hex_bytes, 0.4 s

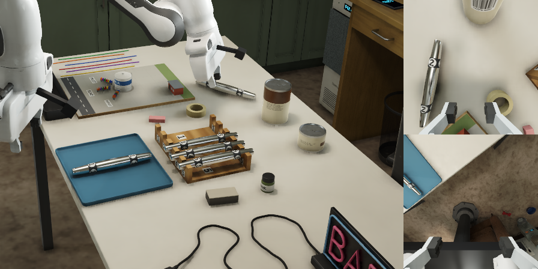R -304 665 1102, 0 100 0, -17 0 -99, 80. L 76 840 1727, 29 95 -8, -28 0 -96, 38. Camera 924, 2 51 86, 100 -5 0

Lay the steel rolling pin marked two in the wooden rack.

80080080080080080000072D4238B272392BA70856
